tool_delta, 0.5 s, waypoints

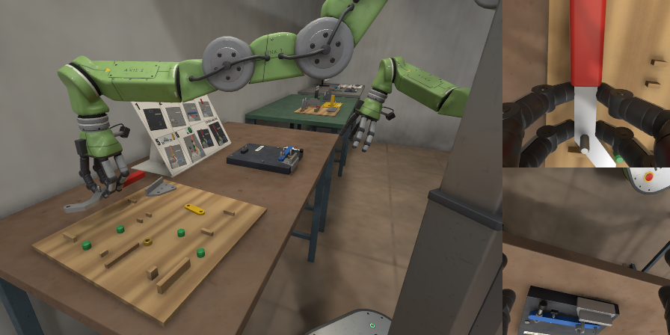R 369 280 929, -34 94 1, -2 0 -100, 126, tips 18 -74 147, 18 74 147, -18 74 147, -18 -74 147. L -345 306 584, 0 100 0, 92 0 -39, 12, tips 18 13 146, 18 -15 146, -18 -15 146, -18 13 145. Base. Camera 391, 0 39 92, 100 -1 0

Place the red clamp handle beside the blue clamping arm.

R500500500500500500500 L687576492499501437488t500477488i500532482m500532482r500470483 B500500500
